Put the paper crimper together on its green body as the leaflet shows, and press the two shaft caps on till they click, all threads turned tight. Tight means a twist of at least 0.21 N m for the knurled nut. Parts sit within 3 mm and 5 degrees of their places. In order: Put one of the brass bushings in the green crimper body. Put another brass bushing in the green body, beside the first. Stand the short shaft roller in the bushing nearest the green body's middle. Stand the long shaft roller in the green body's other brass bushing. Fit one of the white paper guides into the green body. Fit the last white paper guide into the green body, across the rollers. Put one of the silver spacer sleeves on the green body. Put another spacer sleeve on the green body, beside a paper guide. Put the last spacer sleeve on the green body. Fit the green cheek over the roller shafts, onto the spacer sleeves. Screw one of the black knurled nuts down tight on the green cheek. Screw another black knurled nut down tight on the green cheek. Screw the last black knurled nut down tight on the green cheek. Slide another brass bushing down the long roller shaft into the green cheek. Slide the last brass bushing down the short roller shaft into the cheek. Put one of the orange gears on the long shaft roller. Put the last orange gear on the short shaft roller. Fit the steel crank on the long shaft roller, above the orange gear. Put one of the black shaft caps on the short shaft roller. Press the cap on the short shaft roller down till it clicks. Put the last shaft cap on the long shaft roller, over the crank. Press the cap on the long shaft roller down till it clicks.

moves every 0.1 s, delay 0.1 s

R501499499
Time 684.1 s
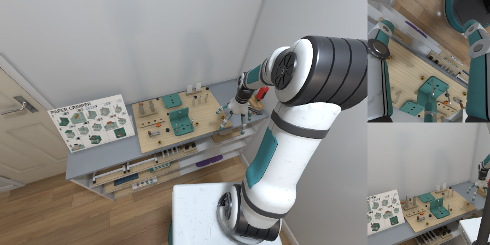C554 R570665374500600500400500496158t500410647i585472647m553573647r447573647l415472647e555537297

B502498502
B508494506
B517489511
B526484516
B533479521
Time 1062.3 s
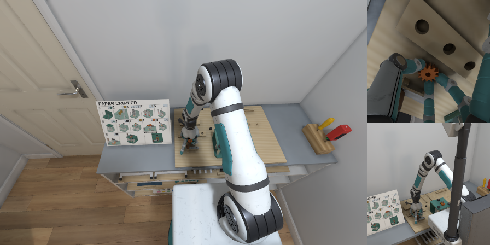C554 R514719372504600495597495477027t500477646i612463629m511518646r488518645l398467639e527566330

R505471499499493501500t500511495i494502505m498491496r502492497l502500501
R513459497500482502500t500509496i494502505m499492497r501493498l503501502
R521454496500471502500t500510495i494502504r501493497l503501502
R526455494500462502500t500512494i494502504m498491496r502492496l503501502
R529459494500457502500t500514493i494503504m497490495r504490495
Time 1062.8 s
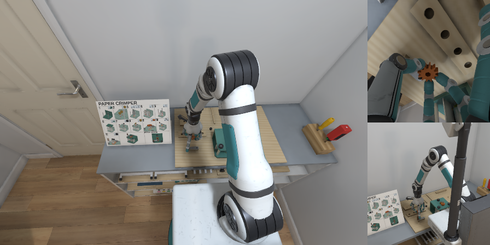C554 R519703371503600495600497501028t500477646i602466637m511517646r488518646l402468641e532554321

R530464493500455502500i494502504r503490495
R530468493500455502500i494502504
R530471493501456502500i494502503m498490496
R529474494501457501500i494502503
R529476494501458501500
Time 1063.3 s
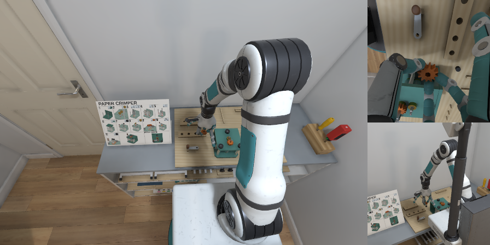C554 R534684368501600499567500574026t500477646i594469643m511516645r488517645l404469642e542541306

R529478494501458501500
R529480493501457500500
R528483493502457500500
R528485493502457500500
R529488494502458499500m500491497r502490496
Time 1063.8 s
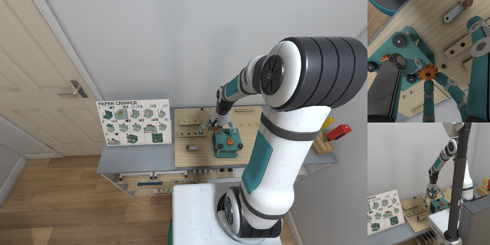C554 R549673365499600502494498600026t500477646i590471644m511516645r488517645l404469642e549535295

R528493494502459498500
R527498493502459499500
R526510494502460499500
R526524495502463498500
R518530496502474498500m499492496r501489495
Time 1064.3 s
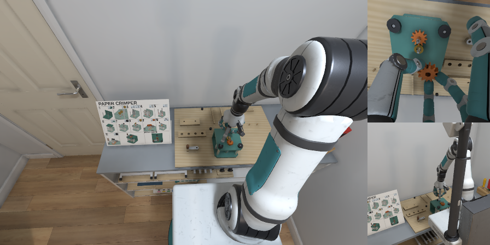C554 R564671363498600505426495567026t500477646i590471644m511515646r488517645l404469642e553534291

R508527497501488499500
R501517498
R500506499t500512494i499500501m500495498r501492497
Rt500509495m498499499r505492496
Rm498500499
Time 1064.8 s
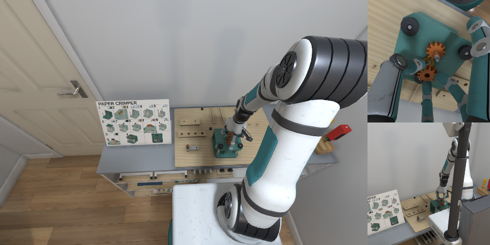C554 R568683361498600506412495548027t500478646i590471645m513513645r484517646l404469642e557538299

Rt500509496m497499499r506492496
R500500499500497500500m496498498
R500500498501493500500
R500500497501490500500t499508496m494498498r508492495
R501500496501490499500
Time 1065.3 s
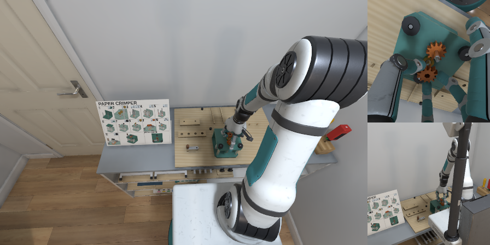C554 R568683361498600506410495543028t500479646i589471645m514515646r483518647l404469642e557538299

R501502497500493499500
R500504499500497500500m493499498r510492495
R500504500
R501504499
R501504499t499507497m492499498r511492494
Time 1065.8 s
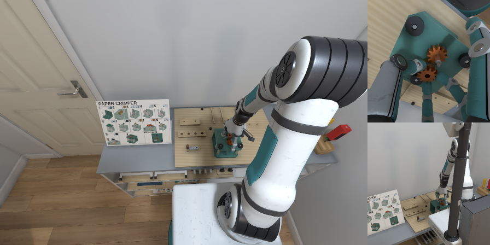C554 R568685361498600506406496534028t500479645i589471645m514516646r483518647l404469642e557538300

R501505499
R500505499t499506497r512492493
R500504499
R500504499t499506497m491499497r513492493
R501504499
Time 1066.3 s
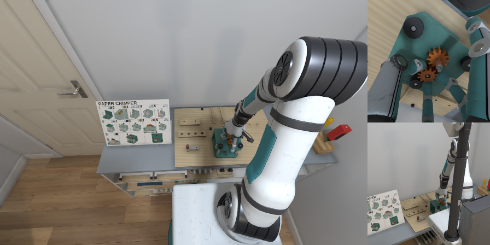C554 R568687361498600506406496534029t500479645i589471645m514516646r484518646l404469642e557540303

R501503499
R500501499m490500497r514492494
hold
Rt499505498m489499497r514492493
Rt499505498m491498497r513490493
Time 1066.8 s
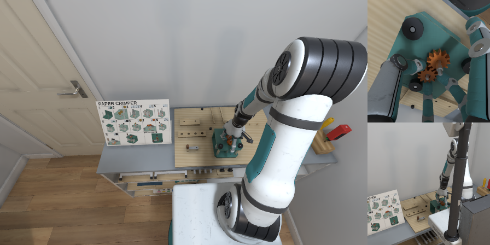C554 R568689361498600506406496534029t500479645i589471645m514516646r484519647l404469642e558540304

Rt500502499m495499499r507496497
Rt500500499m500501500r500500501
Rt500500499m500501500r500501500
Rt500499500r500501500
Rm500502500r500501499
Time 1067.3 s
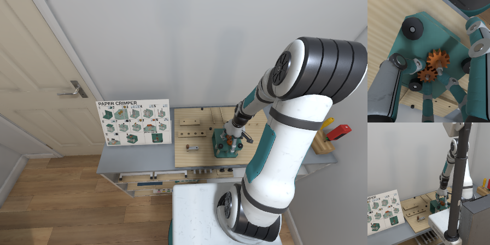C554 R568689361498600506406496534031t500478645i589471645m515517647r483520648l404469642e558540304

Rt500498500r500501499
Rt500496500m502504500r498503500
Rr498503500
Rt500498500i503499499m502503500r499502500l498499499
Ri513496492m501503500r501501500l491497494
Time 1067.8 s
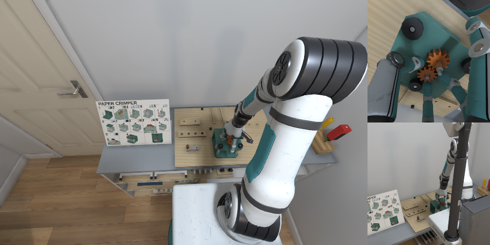C554 R568689361498600506406496534038t500474646i589471645m516520647r481522647l404469642e558540303

Rt500499501i516495490m500502500r502500500l488496491
R501498499t500498501i516495489
R501492499i512496491l496498496
R500482499i508498493m500501500l496499496
R489474498500499500500i505499496
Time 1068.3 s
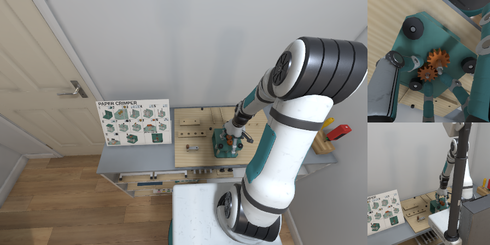C554 R568688361498600506406496534041t500472646i608465634m517522647r483523647l393465634e557540302

R473470498499498500500l492497492
R456478498498497499500
R445492497498496499500
R440505497498496500500l494498494
R440512497498497500500l496499496
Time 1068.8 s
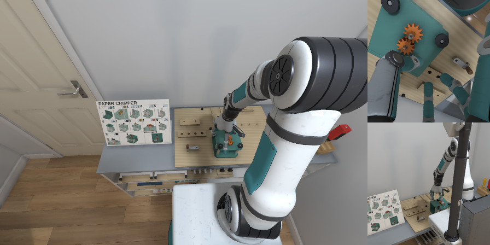C554 R551677360499600505405498530041t500472647i613464629m517523647r483523647l391464633e549535294

R441518497498497500500
R442522497498496500500l496499496
R446526497498496501500l496499496
R451530497499497501500
R465530498499498501500
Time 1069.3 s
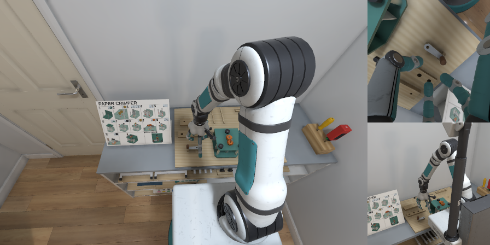C554 R517688359500600500403500523041t500472647i613464629m517523647r483523647l390464632e533542306

R482527499
R495518499
R500508499
hold
hold
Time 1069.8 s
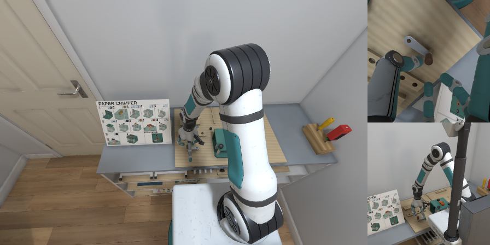C554 R510698359500600500402500522041t500472647i613464629m517523647r483523647l390464632e529547312

R501501499r501500500l497499497
R501510499t500503500m498497500r502497500
R501520499t500503499m498498499r502497499l498499498
R501525499t500501500m499499500r501499500l497499497
R501523499t500501500m499499500r501499500
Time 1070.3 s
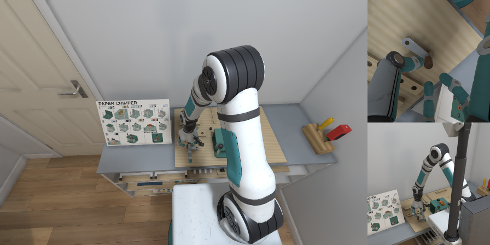C554 R510703359500600500402500522037t500474646i613464629m516522646r484521647l390464632e527550315

R501513499501500500500t500506498i499500501m497496498r504495498l499500499
R501504499t500501500i500500499m499499500r501499500l497499497
Rt500502499m499498499r502498499l498499498
Rt500498501m501501501r499502501l496499496
Rt500499501m500500501r500500501l497499497
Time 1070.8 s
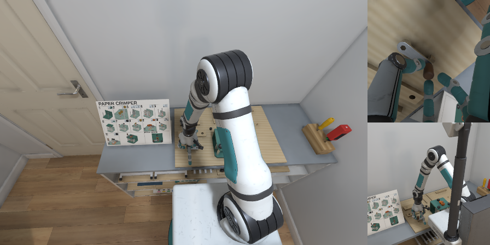C554 R510710358500600500402500522031t500477646i610464631m514519646r487518646l390464632e526554319

Rt500503501m498497501r502497501
Rt500507500m496494500r505493500
Rt500510500m494492500r506491500
Rt500505500m497496500r504495499
Rt500504500m497496500r503496499
